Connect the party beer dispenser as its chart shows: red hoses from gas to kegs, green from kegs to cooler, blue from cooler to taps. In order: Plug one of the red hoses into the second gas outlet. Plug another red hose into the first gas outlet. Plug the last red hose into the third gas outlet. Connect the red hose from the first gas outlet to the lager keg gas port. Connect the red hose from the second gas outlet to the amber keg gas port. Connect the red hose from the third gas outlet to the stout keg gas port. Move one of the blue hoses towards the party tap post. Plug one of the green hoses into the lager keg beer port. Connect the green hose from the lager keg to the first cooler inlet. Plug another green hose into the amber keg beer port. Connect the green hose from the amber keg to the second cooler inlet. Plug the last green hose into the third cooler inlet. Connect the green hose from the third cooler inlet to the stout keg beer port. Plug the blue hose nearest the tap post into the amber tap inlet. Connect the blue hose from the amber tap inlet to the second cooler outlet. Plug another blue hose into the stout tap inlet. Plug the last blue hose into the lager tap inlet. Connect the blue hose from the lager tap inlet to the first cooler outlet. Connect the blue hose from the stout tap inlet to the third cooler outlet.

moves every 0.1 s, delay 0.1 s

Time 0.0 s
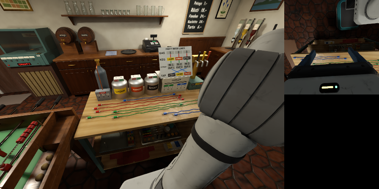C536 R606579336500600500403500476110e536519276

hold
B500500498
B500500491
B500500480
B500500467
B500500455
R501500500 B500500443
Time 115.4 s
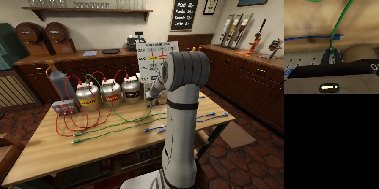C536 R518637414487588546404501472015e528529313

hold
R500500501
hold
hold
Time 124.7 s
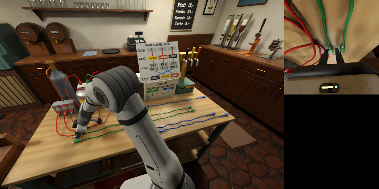C536 R401647337452586485531500405024e485536303

R501504499
hold
hold
R500500500500499499476
hold
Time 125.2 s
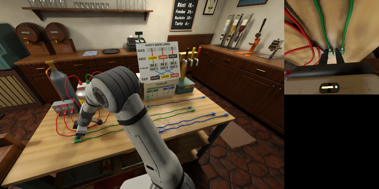C536 R401648337452586484531500405024e484536304

R500500500500500500500
hold
hold
hold
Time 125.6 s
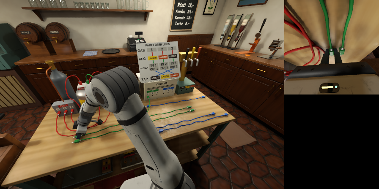C536 R401648337452586484531500405015e484536304

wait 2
R500497500
R500491500
R501476501
R502462503501499499500
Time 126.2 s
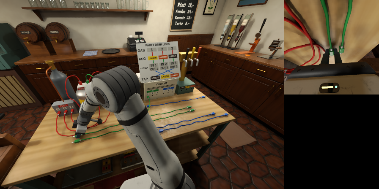C536 R401644337452586484531500405015e487534302

R505448510505496495500
R509441516510493491500
R512438521515491487500
R514437523518489483500
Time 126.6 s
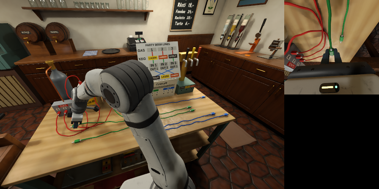C536 R405620343464593492540508409015e494529296

R514437525520487481500
R514437526521487481500
R515437528521487481500
R516437530521487480500
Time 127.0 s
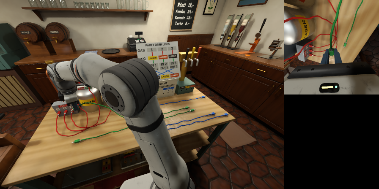C536 R411593354489598516560520422015e494528293

R519441536521487480500
R521447543521487481500
R525460552521486481500
R528474560521486480500
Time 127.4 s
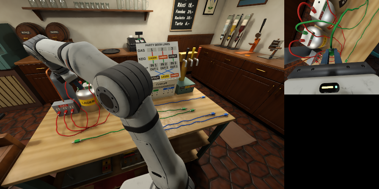C536 R420571372509589544579521442015e492530295

R530489564521487480500
R531499566521487481500
R530507565521486481500
R529513563520487482500
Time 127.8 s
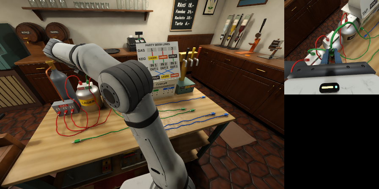C536 R433569399520568571592511463015e493530299

R525520557516489485500
R521524549511492489500
R514525535506495494500
R507522520
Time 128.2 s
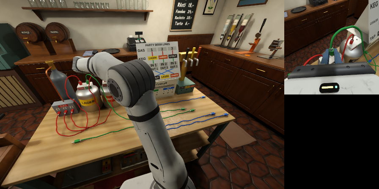C536 R442578419521551583597501475015e494532305

R503516509
R501509504
hold
R500501500
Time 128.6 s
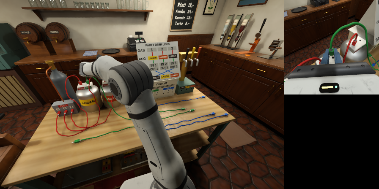C536 R443582422521551584597500476015e494533307

R500501500
hold
hold
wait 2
R500501500
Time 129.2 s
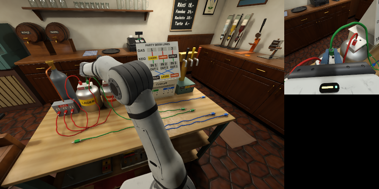C536 R443582422521551584597500476015e493533307

R501503500501500499500
R501504500
R501504500
R501505500
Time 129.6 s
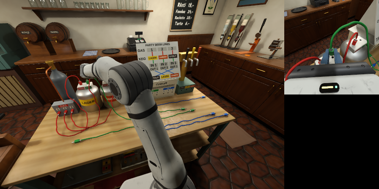C536 R443584422521550584597500476015e493533307

R501505500
R501505500
R501505500
R500505500
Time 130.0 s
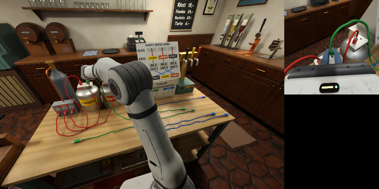C536 R444586422521550584597500476015e493534308

R500505500
R500505500
R500505500
R500505500
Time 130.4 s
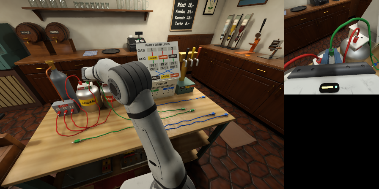C536 R444588423521550584597500476015e493534308

R500506500
R500507500
R500508500500500499500
R500507500
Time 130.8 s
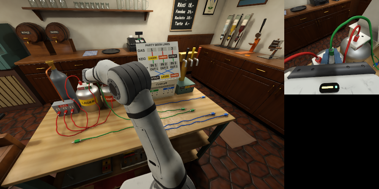C536 R444590423521549584597500476015e492534308

R500509500
R500510500
R500512500
R500511500
